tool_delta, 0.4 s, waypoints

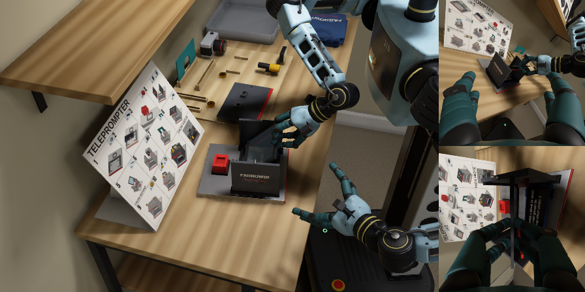R 113 866 920, -69 71 12, 70 70 -11, 0, tips 19 -7 130, 19 8 131, -19 8 131, -19 -7 130. L 185 810 672, -51 20 83, 66 -53 53, 112, tips 19 66 131, 19 -66 131, -19 -66 131, -19 66 131. Base. Camera 1024, -4 69 72, 100 5 0

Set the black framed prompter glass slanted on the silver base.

R500517517500500500500t500526483i500459465m500460466r500538469 L500500500500500500500t500500500r500500500 B500500500
